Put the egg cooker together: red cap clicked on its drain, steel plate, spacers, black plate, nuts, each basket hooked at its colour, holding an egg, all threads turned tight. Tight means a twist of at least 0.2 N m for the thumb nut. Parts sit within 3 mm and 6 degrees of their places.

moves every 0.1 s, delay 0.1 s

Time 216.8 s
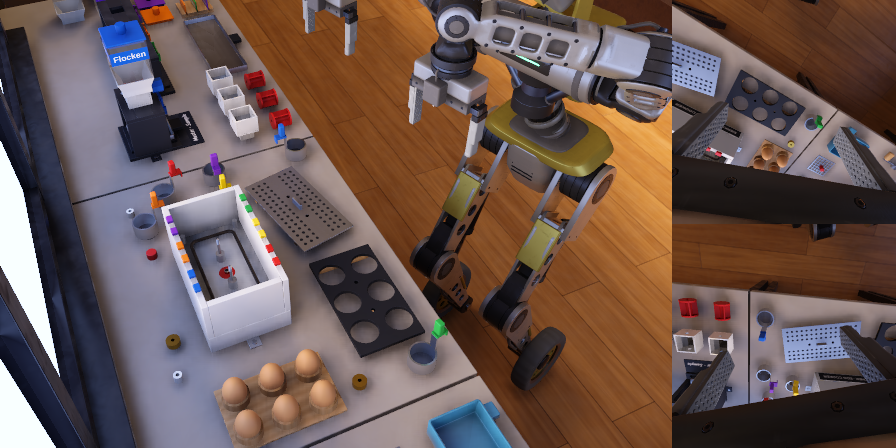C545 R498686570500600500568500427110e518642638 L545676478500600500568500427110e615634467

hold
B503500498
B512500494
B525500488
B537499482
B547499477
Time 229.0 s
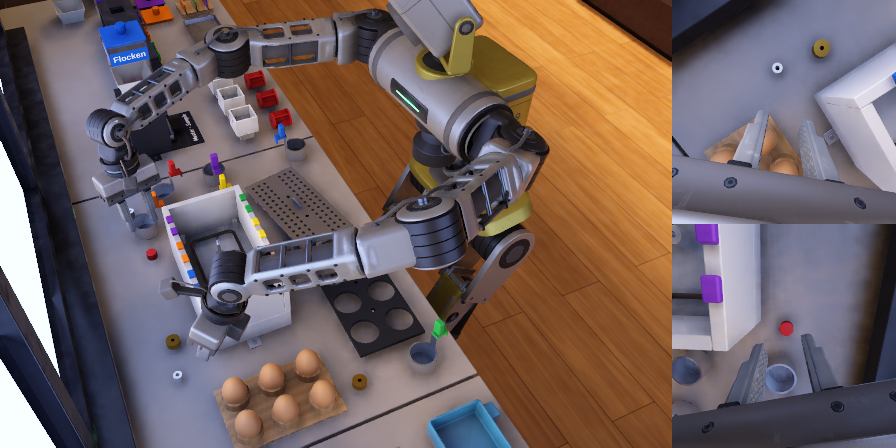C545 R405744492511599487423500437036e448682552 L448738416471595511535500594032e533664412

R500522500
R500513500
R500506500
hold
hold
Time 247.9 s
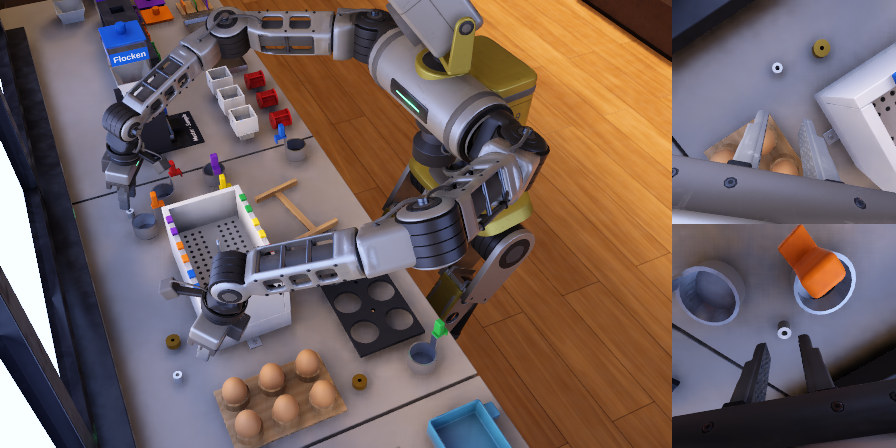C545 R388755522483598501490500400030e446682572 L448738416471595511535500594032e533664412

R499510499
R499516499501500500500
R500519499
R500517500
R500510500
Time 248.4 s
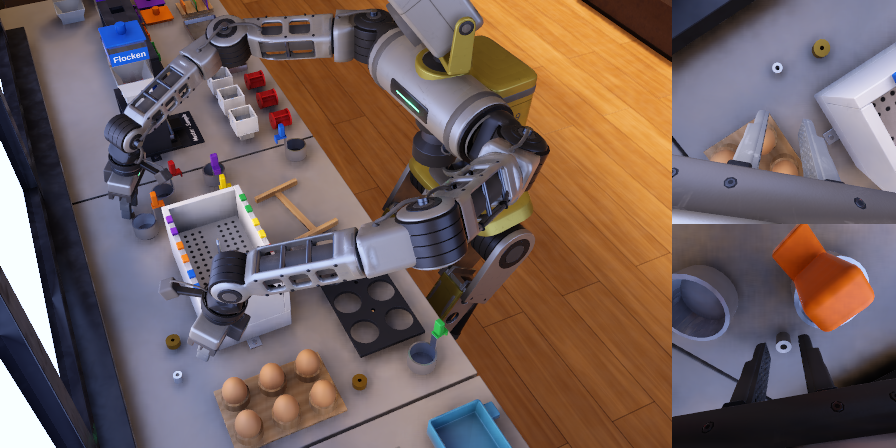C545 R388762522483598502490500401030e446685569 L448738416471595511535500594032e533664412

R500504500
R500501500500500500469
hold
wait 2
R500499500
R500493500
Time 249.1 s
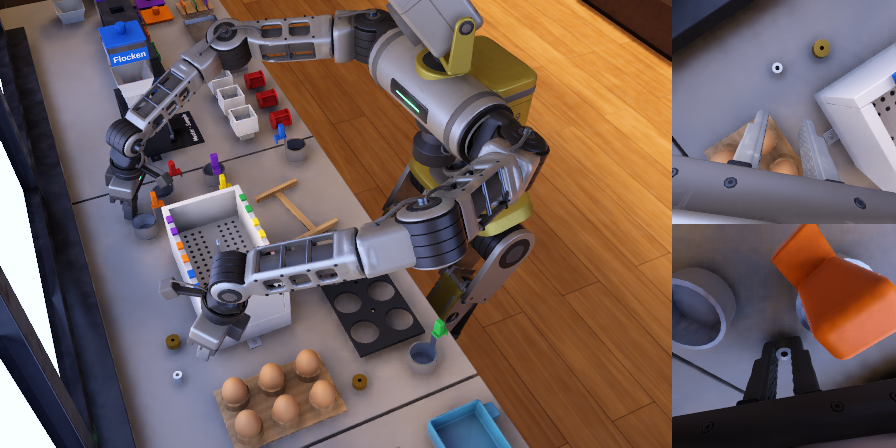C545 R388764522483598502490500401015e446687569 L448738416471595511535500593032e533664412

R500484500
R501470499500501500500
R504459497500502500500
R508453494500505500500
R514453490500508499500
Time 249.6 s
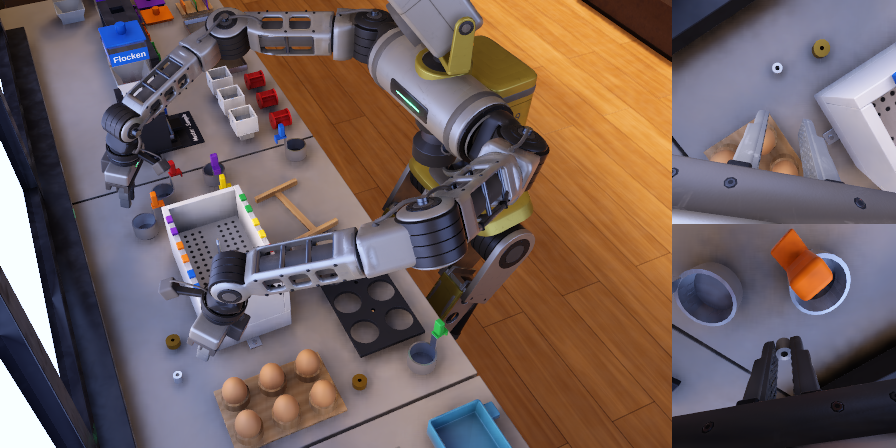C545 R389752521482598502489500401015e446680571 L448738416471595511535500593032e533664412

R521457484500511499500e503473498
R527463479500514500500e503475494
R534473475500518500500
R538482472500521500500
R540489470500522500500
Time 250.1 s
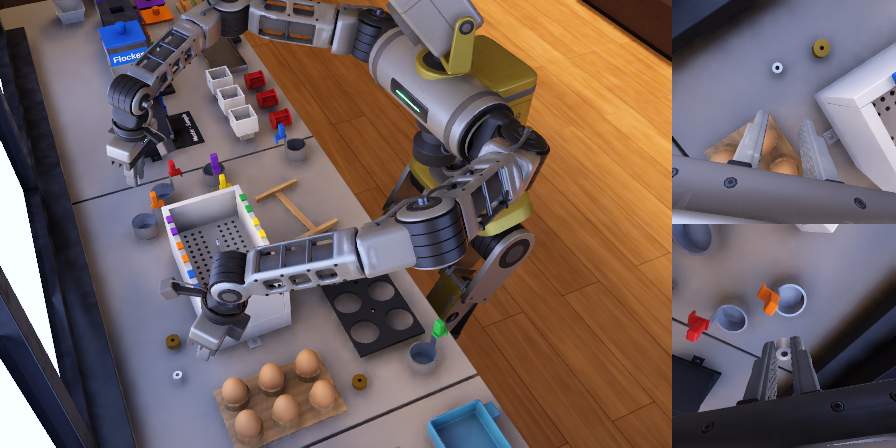C545 R401730512483598506466500406015e447668570 L448737416471595511535500594032e533664412

R541493469500522499500
R541495469500522499500
R541495469500522500500
R541495469500523500500
R540495470500522500500
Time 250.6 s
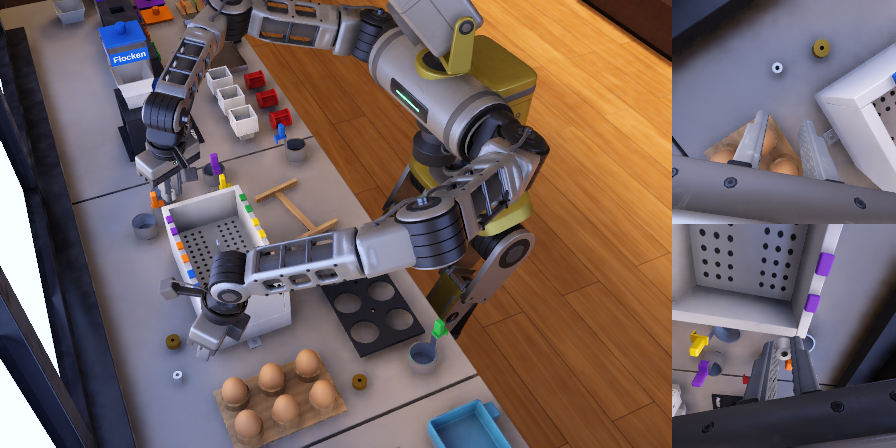C545 R424726495487598512431500428015e449663557 L448738416471595511535500594032e533664412

R536495472500520500500e509494472
R532497476500517500500e509495476
R524503482499513500500e507497482
R516510488499509500500e503504488
R507520494e500509493
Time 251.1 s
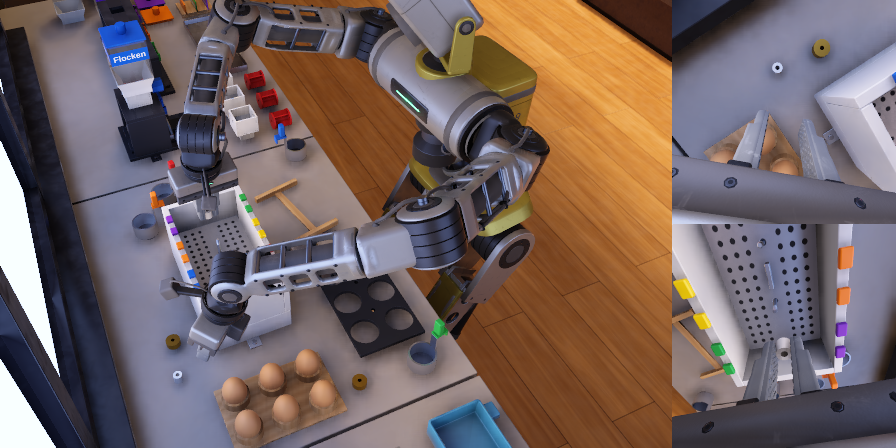C545 R442724481492598516410500455015e453661543 L448738416471595511535500594032e533664412

R502527498
R500524500
R500515500
R500507501500500500500
hold
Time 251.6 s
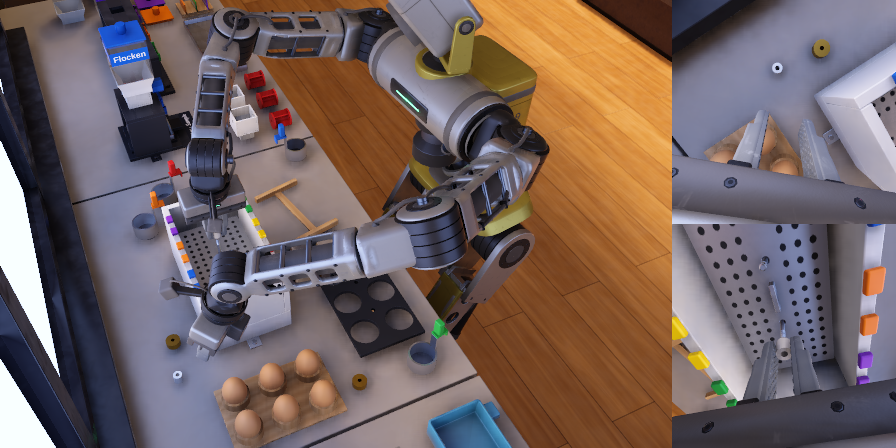C545 R444735479493598516409500459015e453666541 L448738416471595511535500593032e533664412

hold
hold
R500501500
R499503501
R499505501
R500505501
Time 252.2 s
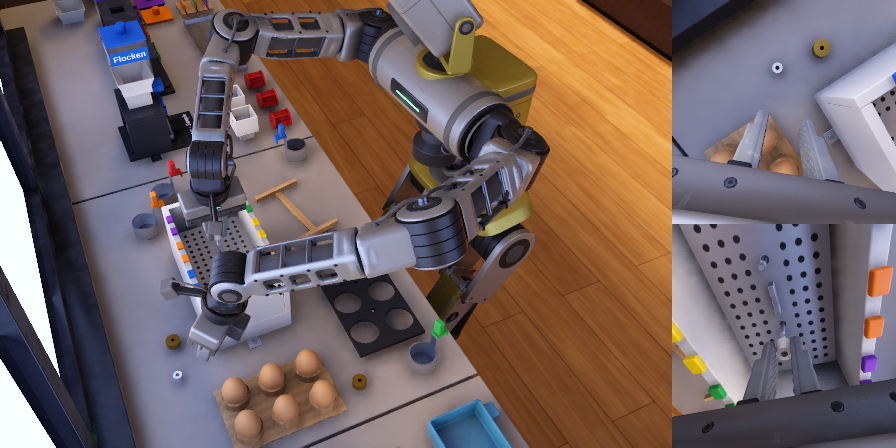C545 R444737480493598516409500459015e452666541 L448738416471595511535500594032e533664412

R500505500
R500505500
R500505500
R500505500
R500505500
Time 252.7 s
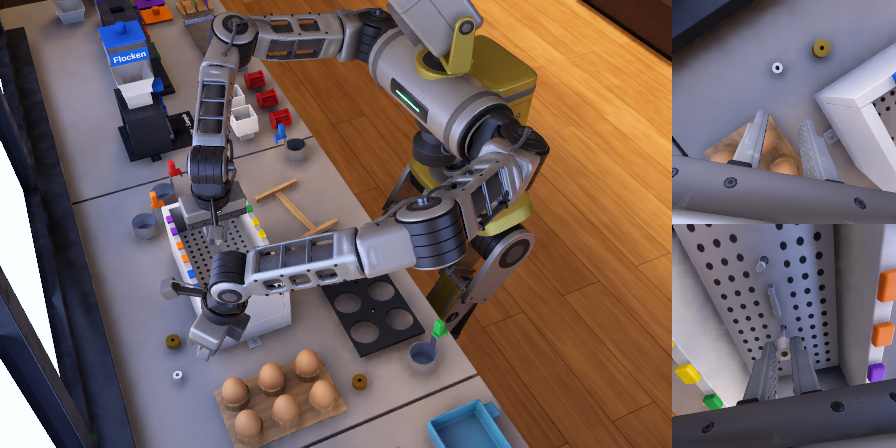C545 R444739480493598516409500459015e452668541 L448738416471595511535500594032e533664412

R500505500
R500505500
R500505500
R500505500
R500505500
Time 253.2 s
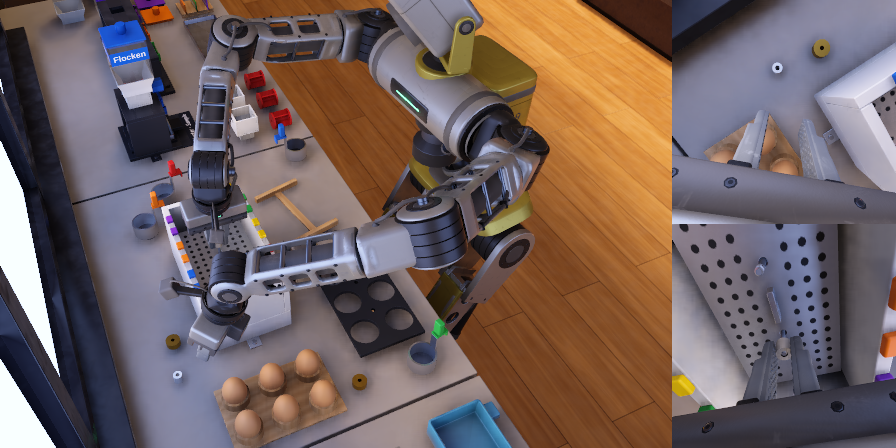C545 R444742480493598516409500459015e452669541 L448738416471595511535500594032e533664412

R500505499
R500505500
R500505500
R500506500
R500506500
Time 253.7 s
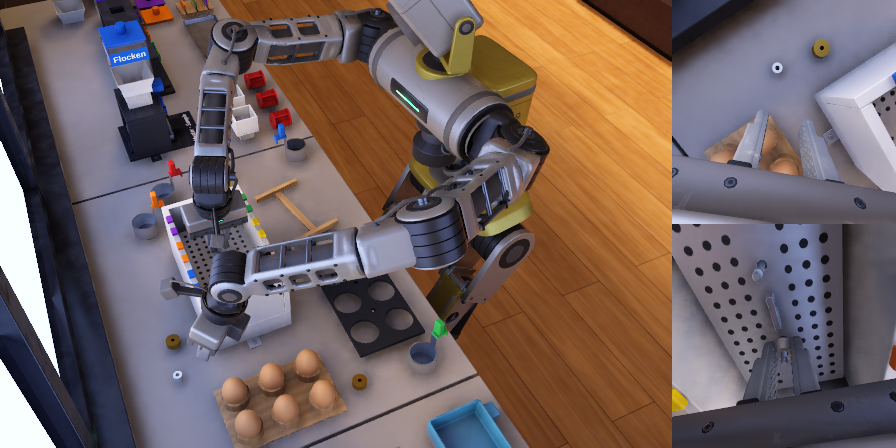C545 R444745480493598516409500459015e452671540 L448738416471595511535500594032e533664412

R500505500
R500504500
hold
hold
R500501500500500500511 L493505501500500501500
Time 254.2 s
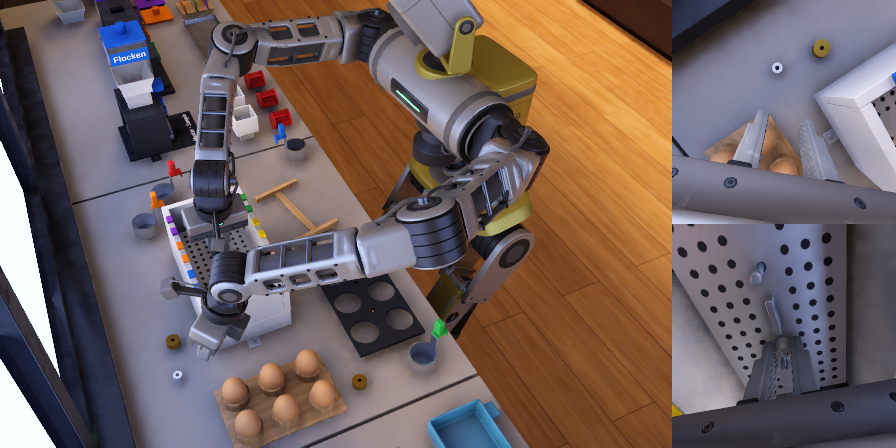C545 R444747480493598516409500459015e452672540 L448737416471595511535500594032e533664412

L485510501501500502500
L473517502501500503500
L465523503501500504500
L468527504501500503500
R500498500 L475526502501500503500
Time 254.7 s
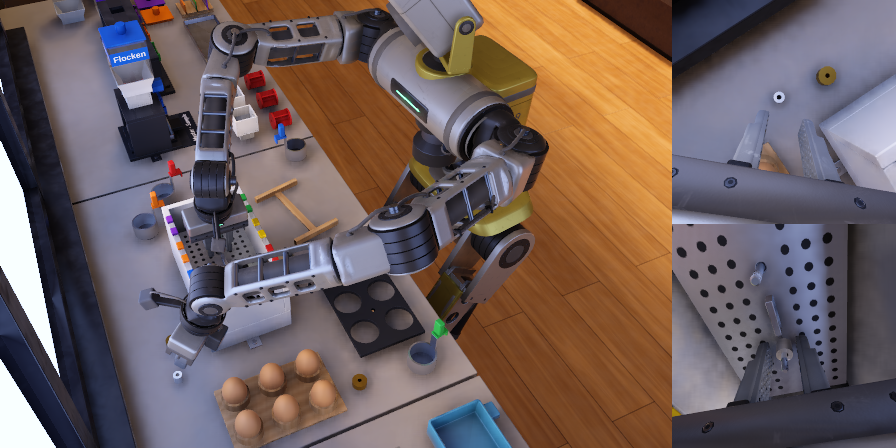C545 R444747480493598516409500459026e452672540 L436746417467593513536500593032e524673417

R500492500 L486520501
R500485500 L495514500
R500474502 L498507500
R501466506
R501467517499501499500
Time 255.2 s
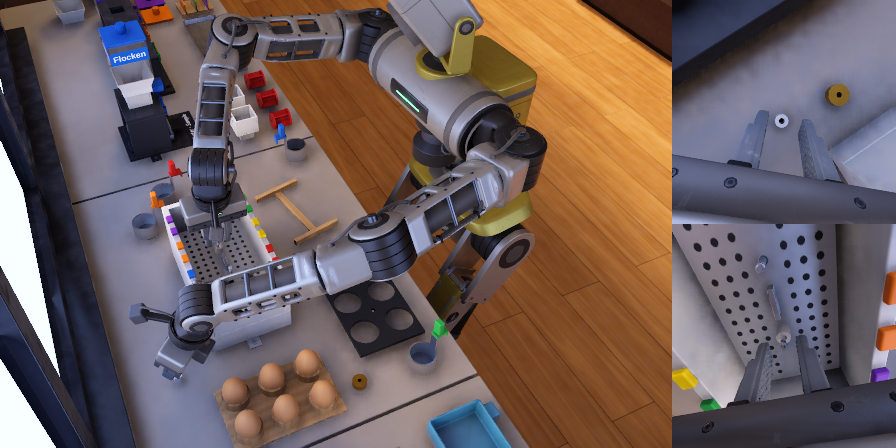C545 R444738480493598516409500459026e452669541 L430754418465593513536500593032e518683423

R501474529498500499500
R501480539498500499500
R501483545498500499500
R501484547498500498500
R502484547498500498500e502491551
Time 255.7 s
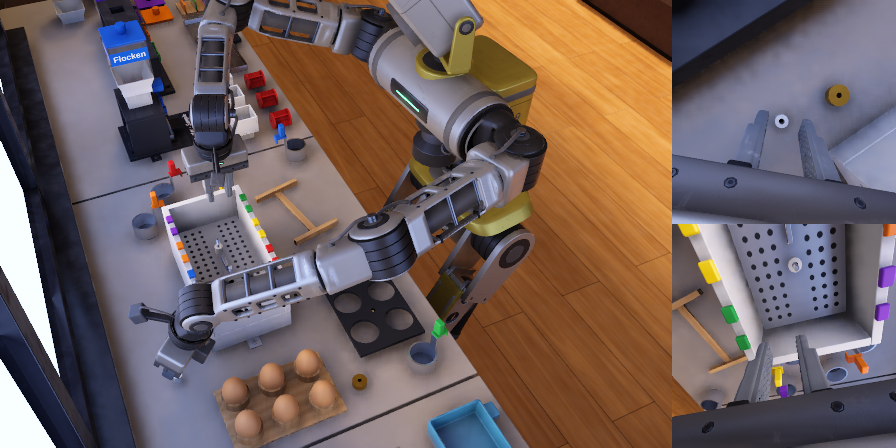C545 R445726499494599512409499459026e449661561 L430754418465593513536500593032e518683423

R502484546498500499500
R502485546498500499500
R501485546498500498500
R501485544498500498500
R501487538
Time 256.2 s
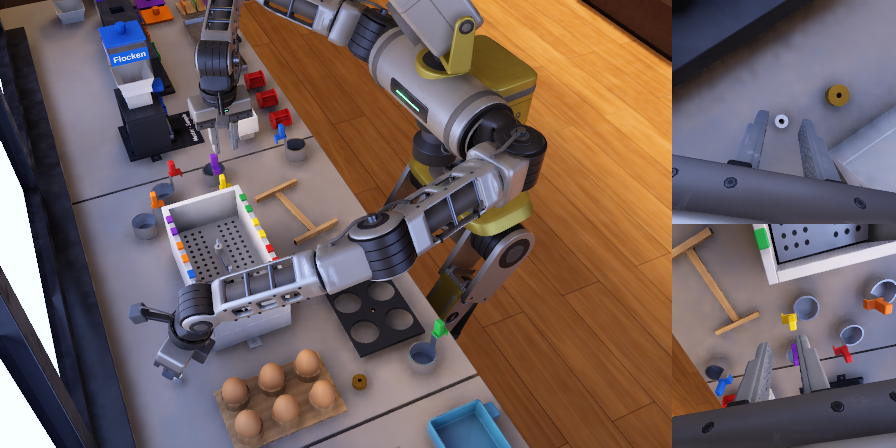C545 R446717524496600507409499459026e453659590 L430754418465593513536500593032e518683423

R501490531499500499500
R501493521
R500496513
R500498505
hold
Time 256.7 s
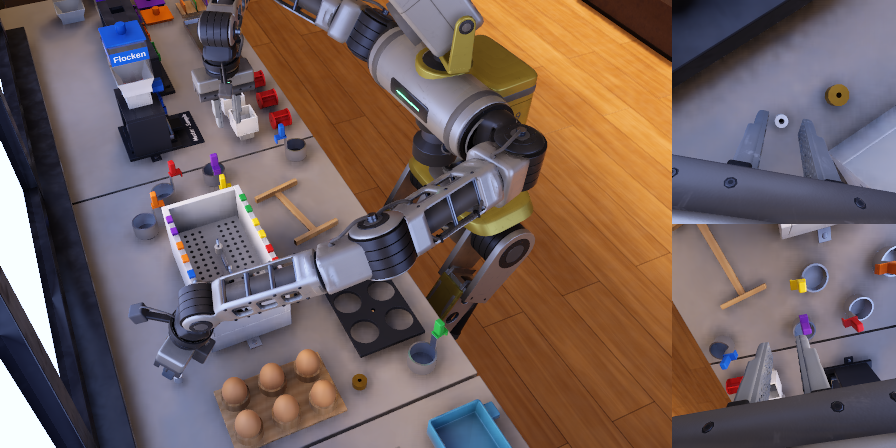C545 R446713537497600505409500459026e459662605 L430754418465593513536500593032e518683423

hold
L501505500
L501510500
L501517499
L500519500
L500516500
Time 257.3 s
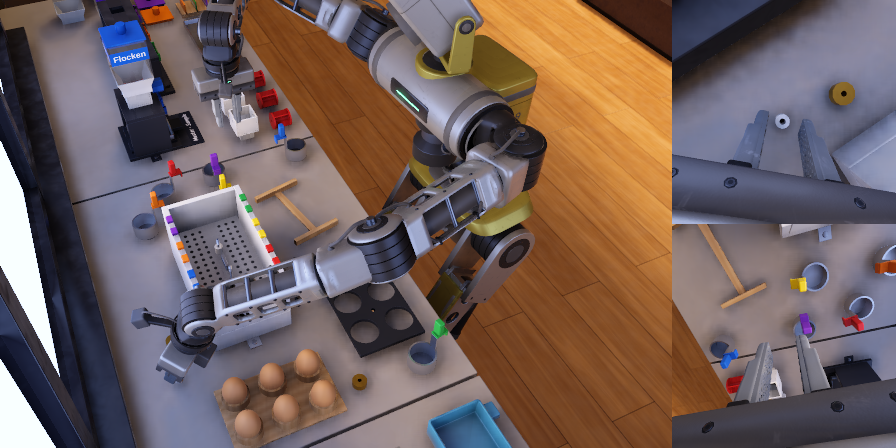C545 R446713537497600506409500459026e459662605 L431758418465593513536500593032e518685423

L500510500
hold
L500501500500500500468
hold
hold
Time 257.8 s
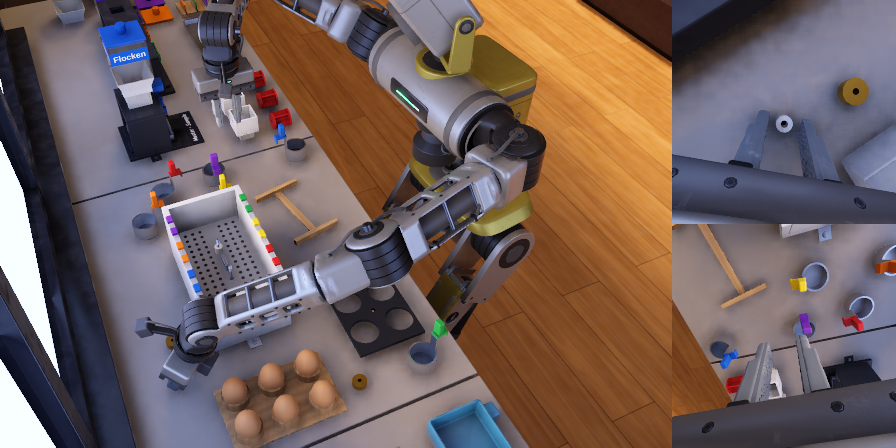C545 R446713537497600506409500459026e459662605 L431763418465593513536500593017e517689425

hold
L500499500
L500492500
L500482500
L500468500
L501456501
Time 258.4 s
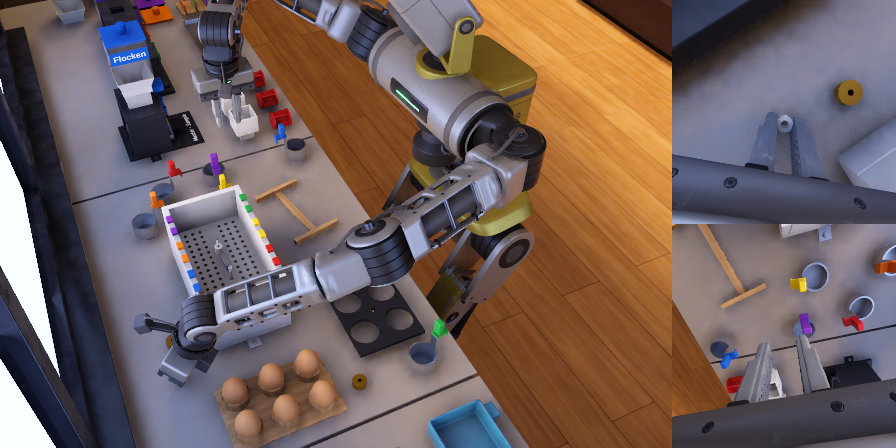C545 R446713537497600506409500459026e459662605 L431759418465593513536500593015e518686423

L503449505500503499500
L505449512501506499500
L509453521501510500500e511466495
L513459529500515500500e513469495
L517469538500519500500
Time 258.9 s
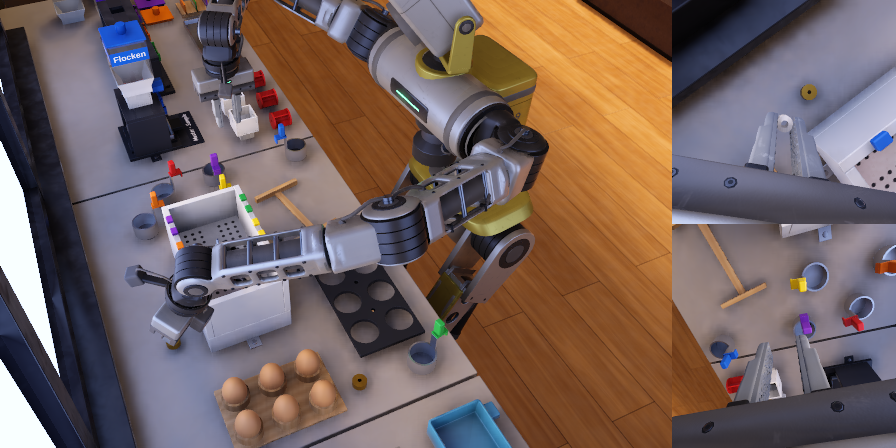C545 R446713537497600506409500459026e459662605 L433734423466593517544500590015e522669419

L520479545500523500500
L522489549501525500500
L523494550501525499500
L522497546500523499500
L519499540500521500500
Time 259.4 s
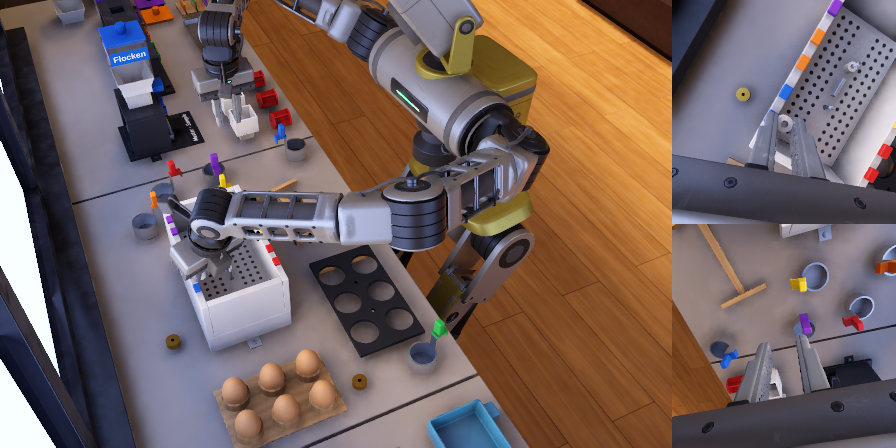C545 R446713537497600506409500459026e459662605 L444723447476593529577500564015e527661417

L514503531501516500500
L510510522501511500500
L506521511500506500500
L502528504500502500500e495510501
L500524500
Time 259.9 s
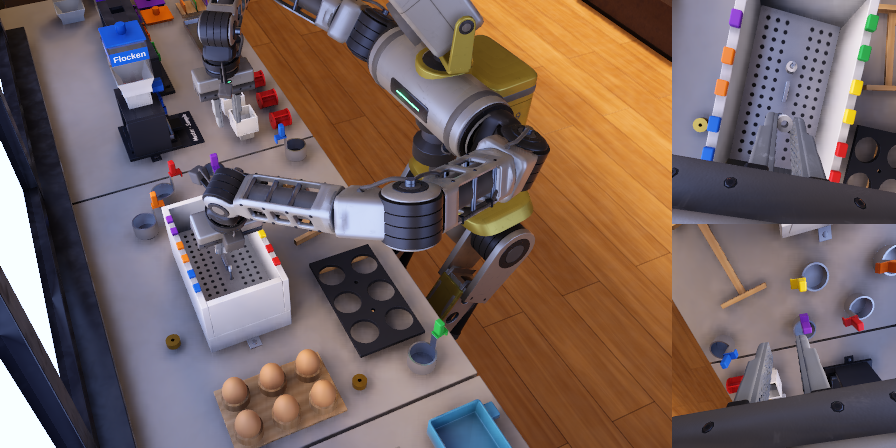C545 R446713537497600506409500459026e459662605 L451727462484593534591500542015e526663418

L499515500
L500507499
L500502500
hold
hold
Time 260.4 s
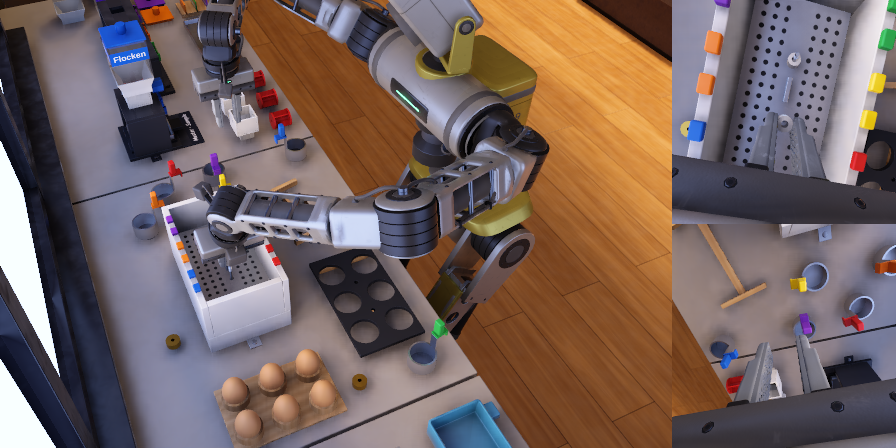C545 R446713537497600506409500459026e459662605 L452735462484593534591500541015e525665418

L500501500
L500503500
L500505501500501500500
L500506500
L500505500
L500505500
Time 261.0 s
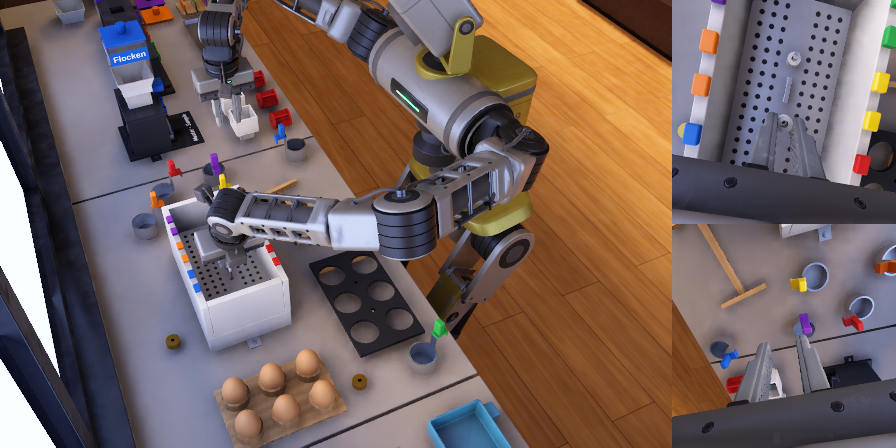C545 R446713537497600506409500459026e459662605 L451737462485593535591500541015e525667418

L500505500
L500506500
L500506500
L500505500
L500505500
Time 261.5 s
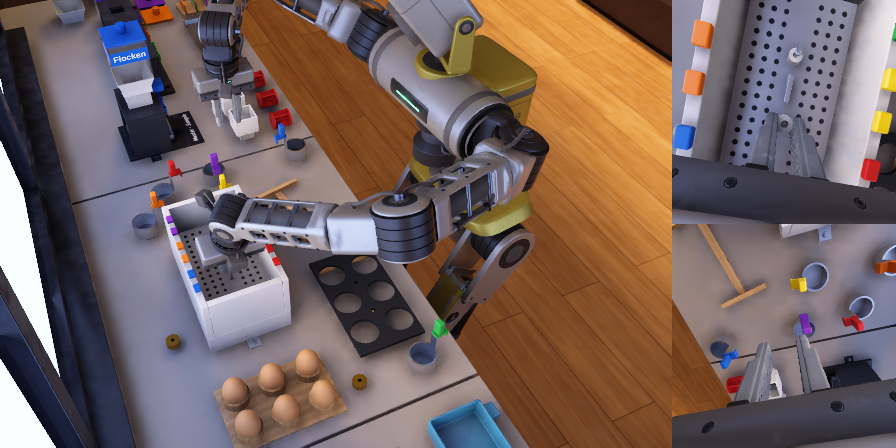C545 R446713537497600506409500459026e459662605 L452740462485593534591500541015e524668418

L500505500
L500505500
L500505500
L500506500
L500506500
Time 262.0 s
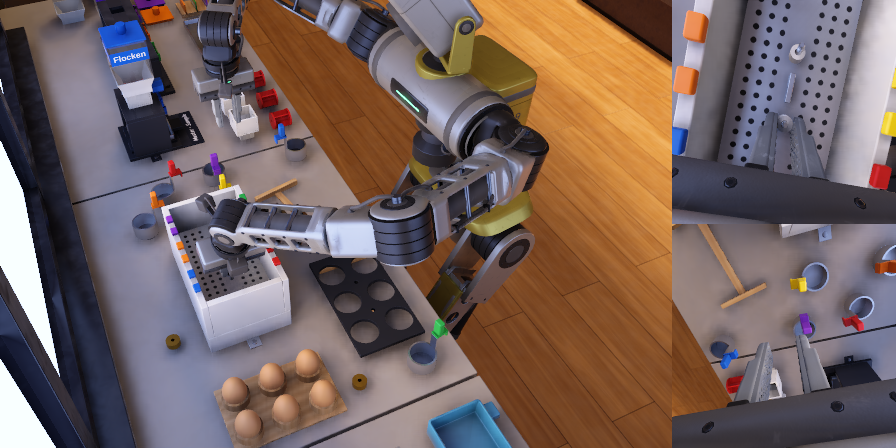C545 R446713537497600506409500459026e459662605 L451742462485593534591500541015e524670418

L500505500
L500505500
L500505500
L500505500
L500504500
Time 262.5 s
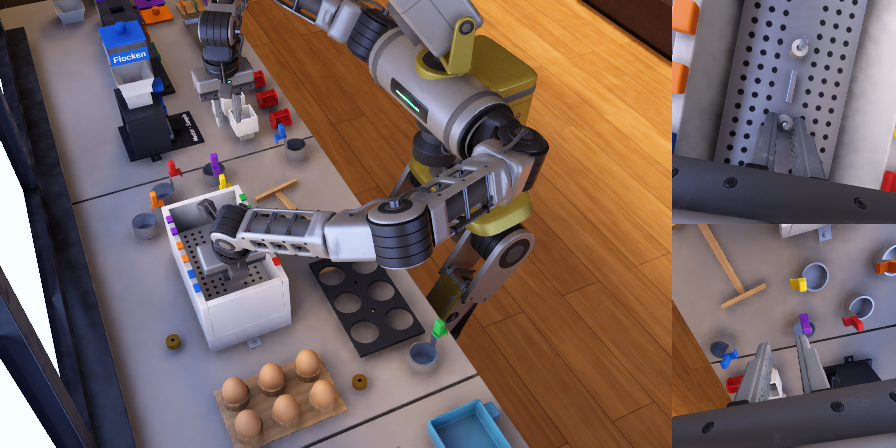C545 R446713537497600506409500459026e459662605 L451745462485593534591500541015e523671418

hold
hold
L501501500500500500511
hold
hold
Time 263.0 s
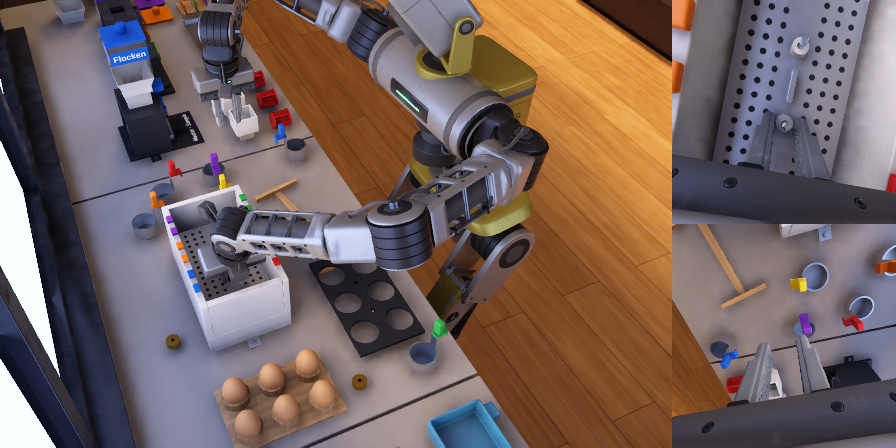C545 R446713537497600506409500459026e459662605 L452746462485593534591500541026e523672418

hold
L500498500
L500492500
L500482500
L502468500
L506457500499500499500e508473500
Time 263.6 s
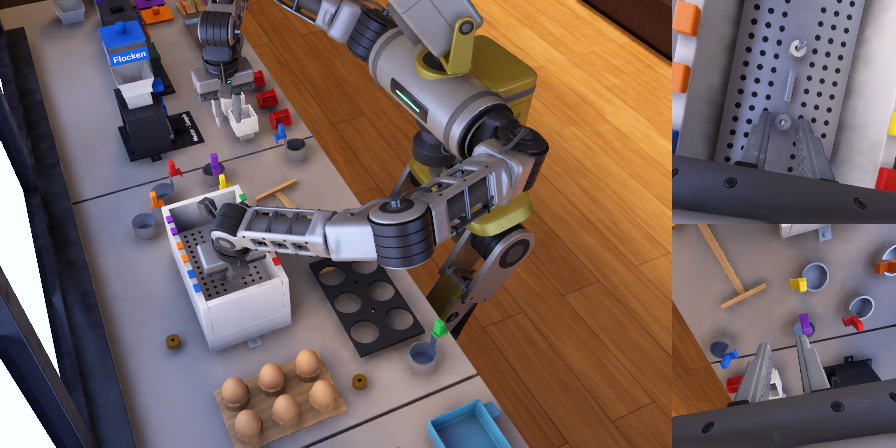C545 R446713537497600506409500459026e459662605 L452743462485593535591500541026e524670418

L517457500497500498500
L530466499495500498503
L543481499493500497500
L551495499492500496500
L555502499491500495500
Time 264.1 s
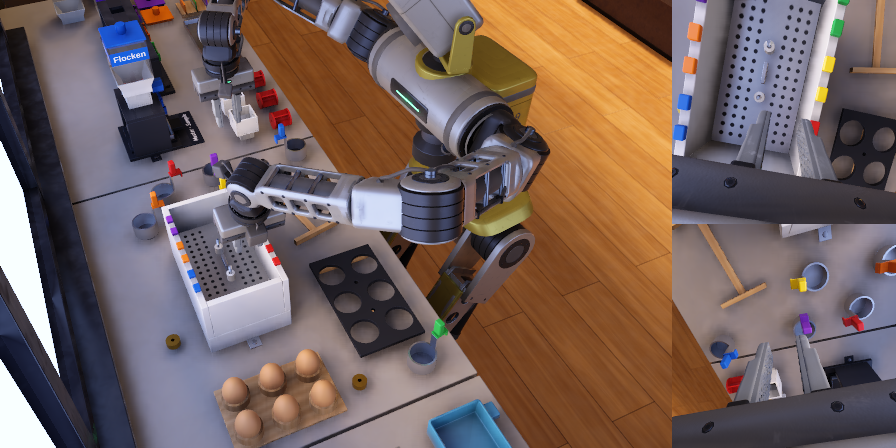C545 R446713537497600506409500459026e459662605 L464724462487595528591501541029e534655415

L556505498491500495504e527481494
L556507498491500495500e525482496
L555509499491500496500e523486497
L552515499492500496500e518490498
L549523499493500495503e510497498
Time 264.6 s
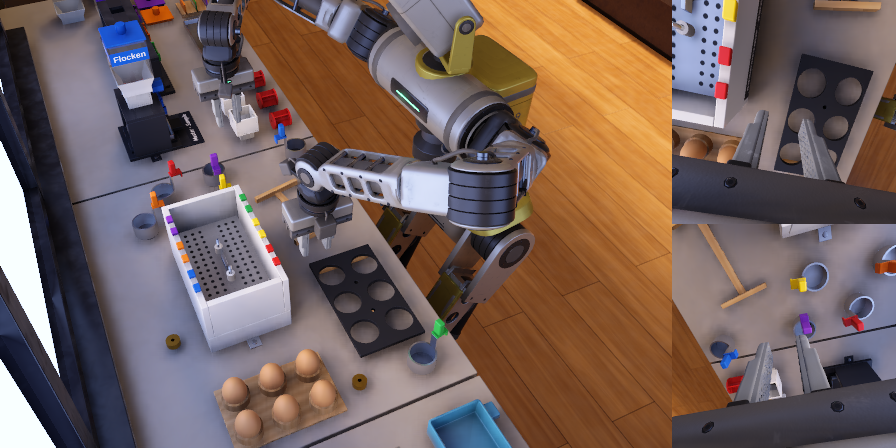C545 R446713537497600506409500459026e459662605 L495727461494599511591501541033e548645411

L541533499494500496500e499514493
L530541500495500497500e490531487
L518542500497500498500e485536489
L509537500e487535491
L504527500e492528494
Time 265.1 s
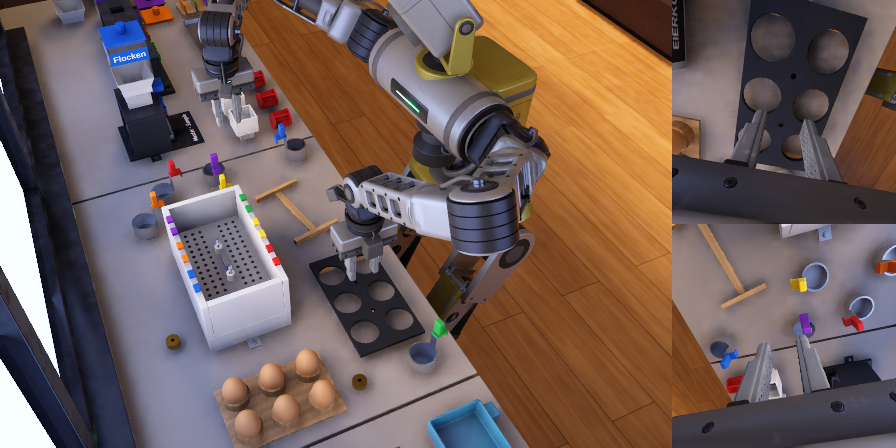C545 R446713537497600506409500459026e459662605 L514745461500600501591500541036e547655407

Re501497500 L501516500e496519496
L500507500e498510499
hold
hold
hold
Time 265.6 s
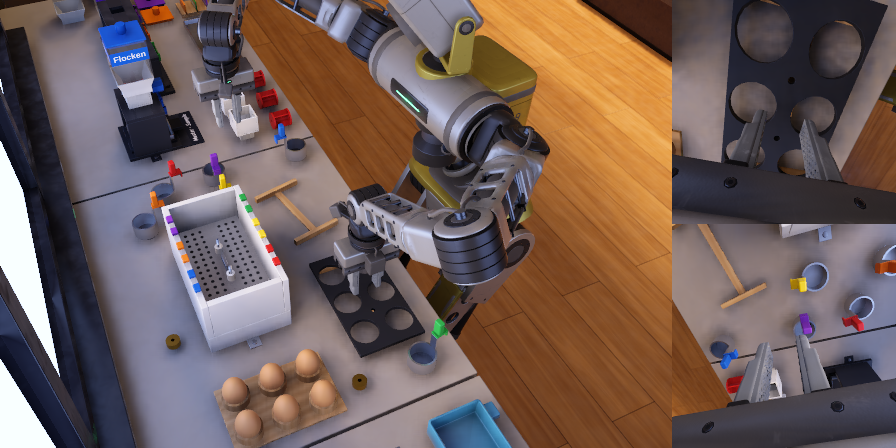C545 R446713537497600506409500459026e459662605 L515753461500600500591500541036e545664405

L500504500
L500510500499500500500
L500515500e495515498
L500517500e498522496
R500500500 L500514500e500518496
L500509500e499509499
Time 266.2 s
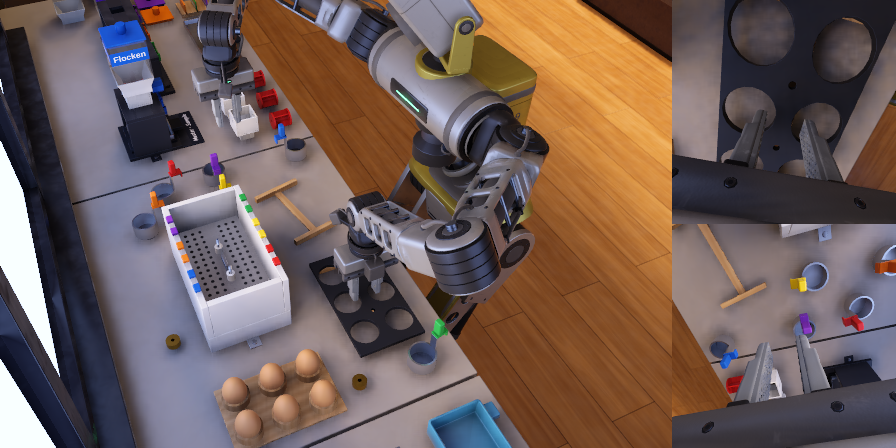C545 R446713537497600506409500459026e459661605 L515759461500600500591500541036e543670404

L499504500
hold
L500500500
L500500500500501500464
hold
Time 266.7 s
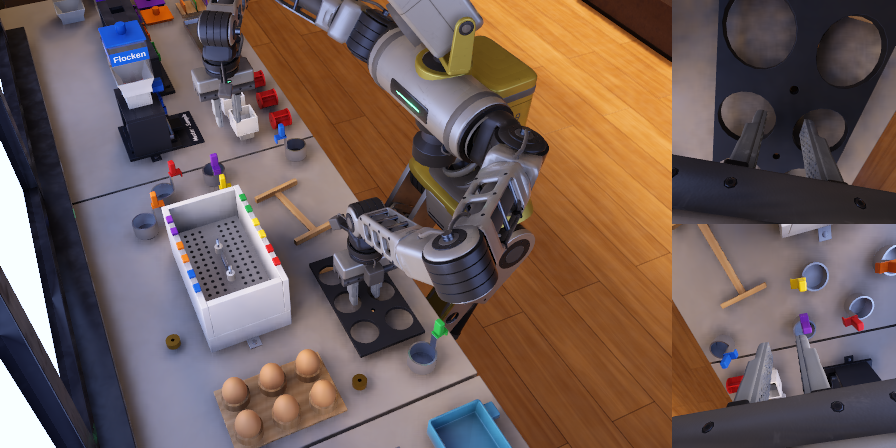C545 R446713537497600506409500459026e459662605 L515761461500600500591500541036e543672404

hold
hold
L500498500
L500492500
L500483500
L497468500
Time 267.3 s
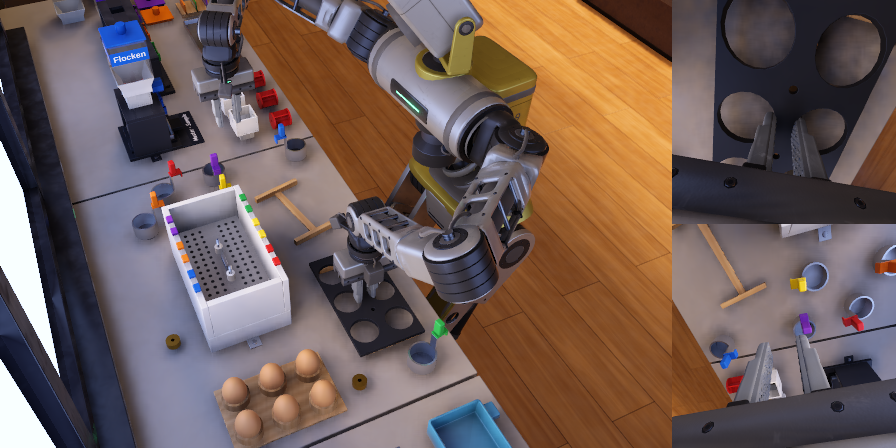C545 R446713537497600506409500459026e459662605 L515760461500600500592500540017e543671404

L494455501
L487451502e508471504
L479453504e500473508
L468458505e490478512
L460466506e482484514
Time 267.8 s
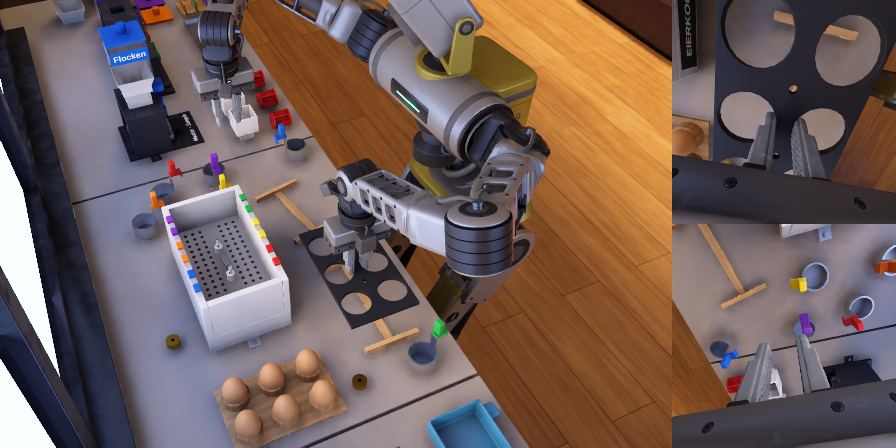C545 R446713537497600506409500459026e459662605 L509738462500600500592500540017e547659406

L454475507e475490517
L450482508e471495519
L448489508e469500521
L447493508500499501500e468503523
L447495508e468506525
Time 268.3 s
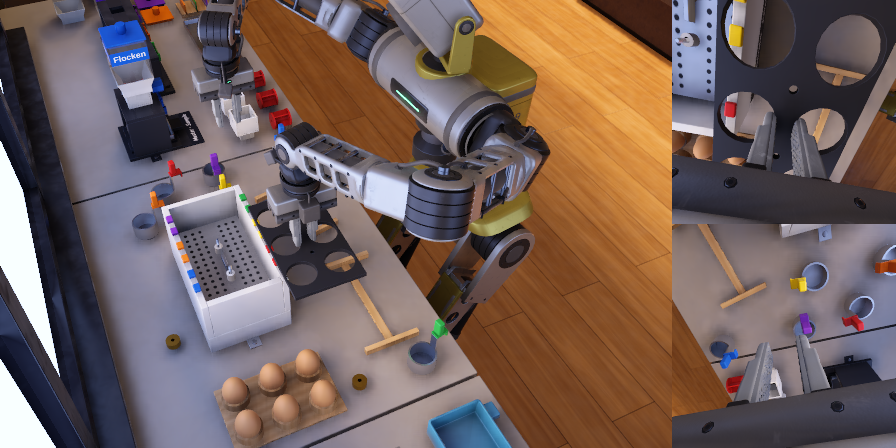C545 R446713537497600506409500459026e459661605 L484725466501600500592499540017e533654416

L447495507e469506528
L448495507
L451496507
L461501506
L472506503
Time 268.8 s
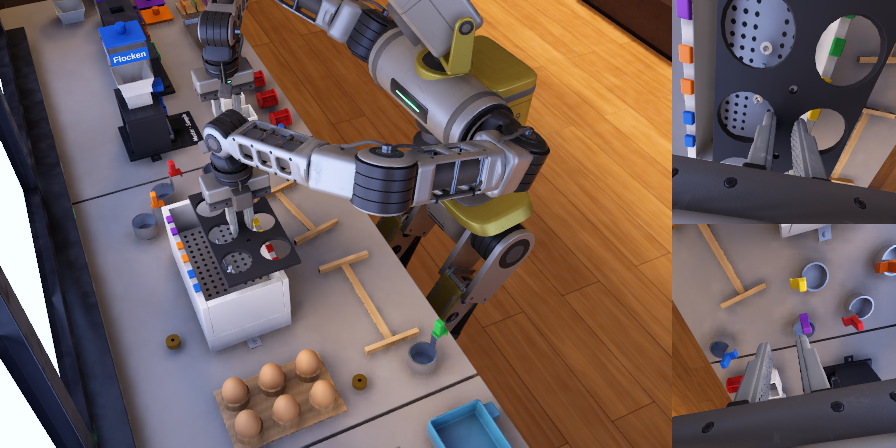C545 R446713537497600506409500459026e459661605 L456722470501600500591499541017e516658432

L484510501
L493511500
L498507499
hold
hold
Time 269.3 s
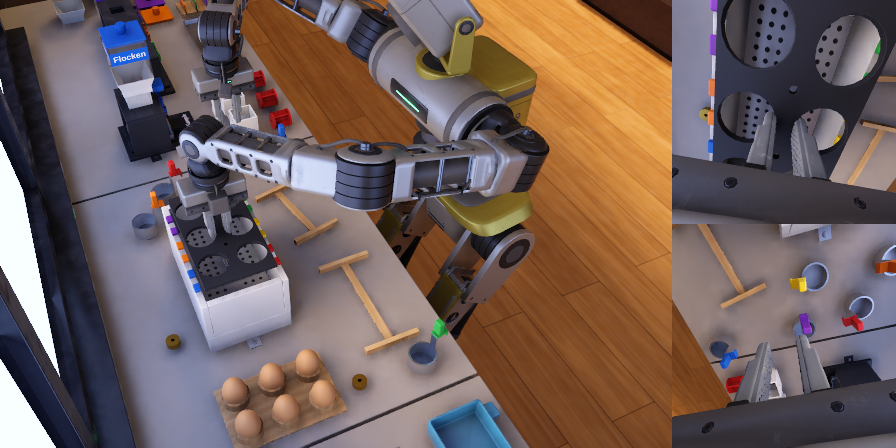C545 R446713537497600506409500459026e459661605 L448727471500600500591500541017e511663438

hold
L501504500
L501511499500501500500
L501518499
L500522499
L500521500
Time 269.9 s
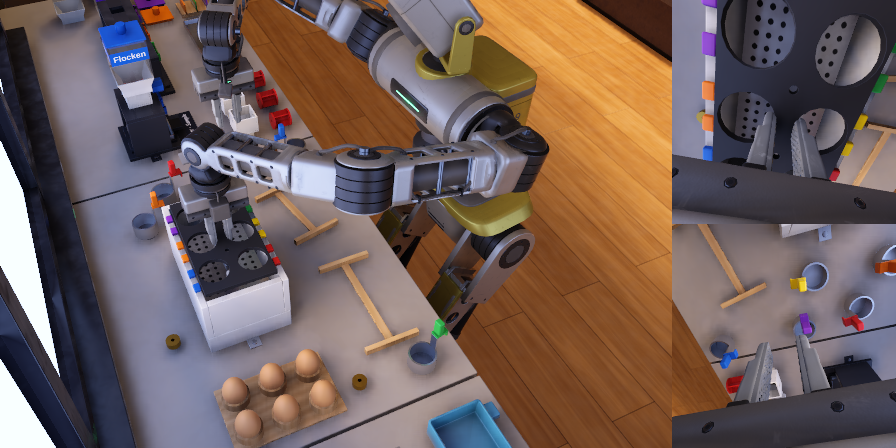C545 R446713537497600506409500459026e459662605 L448731471500600500592500540017e510665437

L500517500
L500512501
L500508500
L500503500
hold
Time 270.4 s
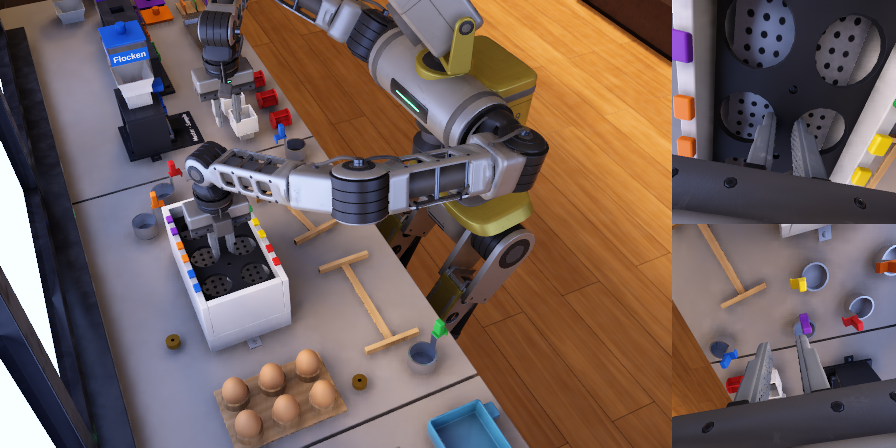C545 R446713537497600506409500459026e459662605 L448740471500600500592500540017e510670437

L500499500
hold
L500500500
L500504500
L500508500
L500508500
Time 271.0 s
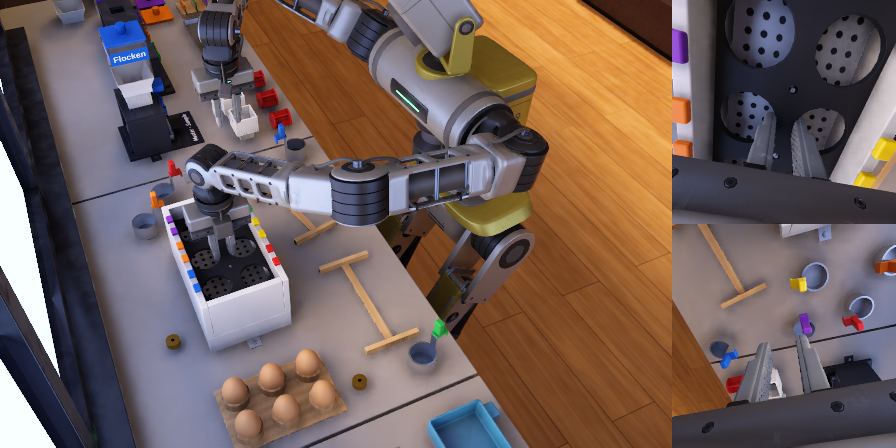C545 R446713537497600506409500459026e459662605 L448742471500600500592500540017e509670437

L500506500
hold
hold
hold
L500500500500500500512
hold
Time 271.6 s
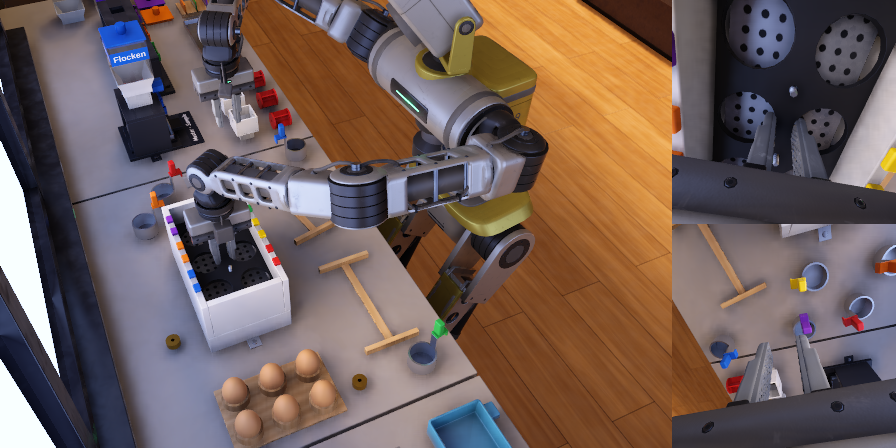C545 R446713537497600506409500459026e459662605 L448744471500600500592500540017e509672437

hold
hold
L501497500
L501491500
L500480500
L500468500
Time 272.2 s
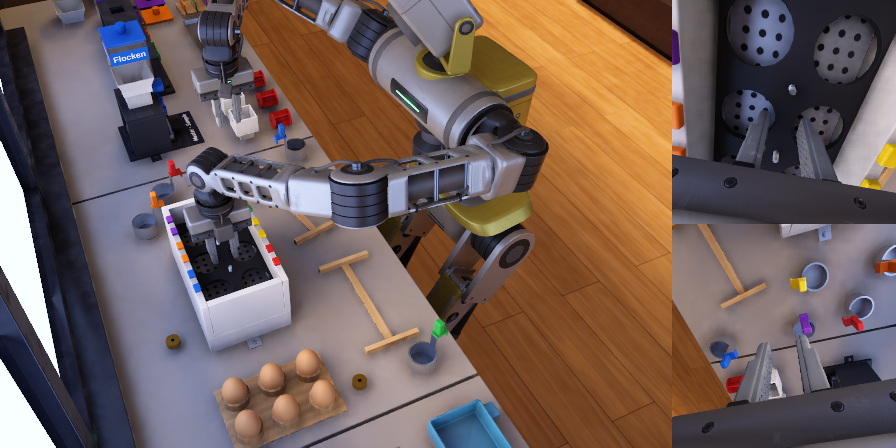C545 R446713537497600506409500459026e459662605 L448742471500600500592500540029e509671437

L500459500
L500455500
L499458499
L500464500
L500474501e503485505
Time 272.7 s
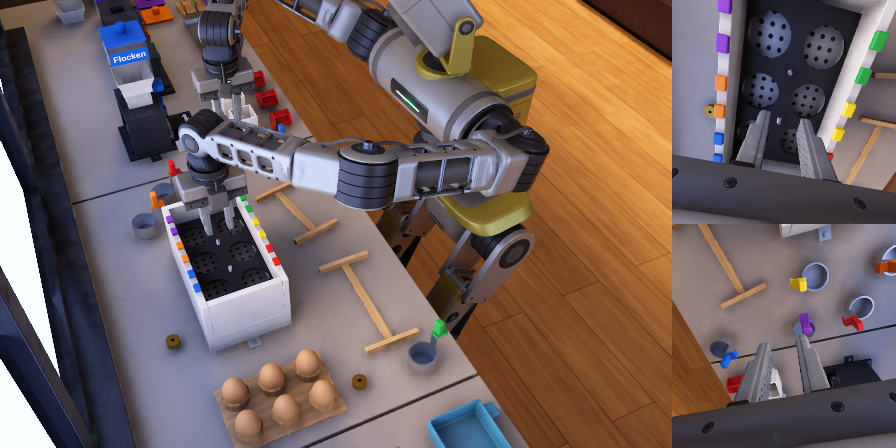C545 R446713537497600506409500459026e459662605 L448721471500600500592500540029e512661437

L500484500
L500491500
hold
hold
hold
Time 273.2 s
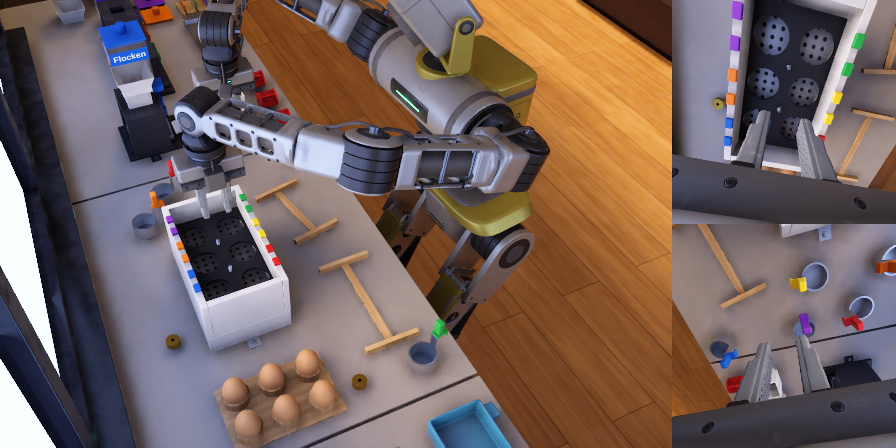C545 R446713537497600506409500459026e459661605 L448712471500600500592500540029e512656439

B503500495
B510500482
B518500470
B520499467
B514499477
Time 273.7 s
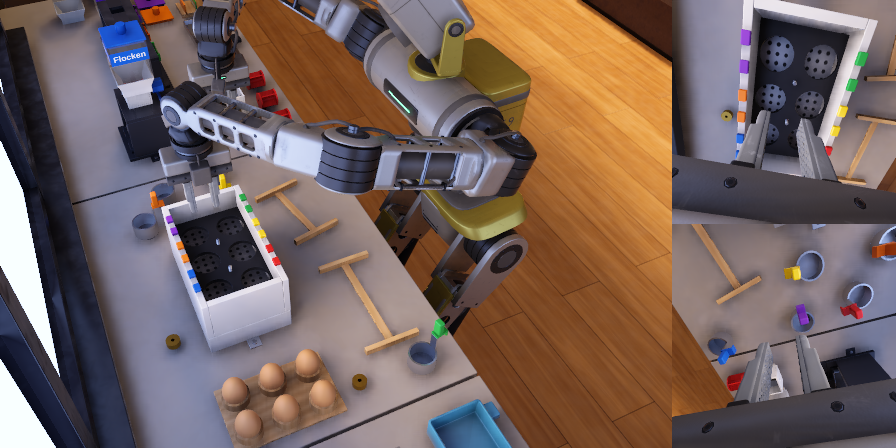C545 R442713542498600506406500465026e460661608 L440713476500600500594500534029e505656439

hold
hold
hold
hold
hold
